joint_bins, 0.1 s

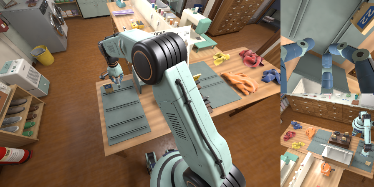R joints -29 40 71 -4 64 19, 516 288 170, -3 -1 -100, 98 19 -4, 21, tips 0 -32 147, 10 6 146, -10 6 146. Torso joints 280. Base. Camera 43 201 715, 55 -8 -83, -14 -99 0

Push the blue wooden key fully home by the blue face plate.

124 142 103 126 138 134 38 128 128 128 128 128 128 128 128 128 128 128 128 128
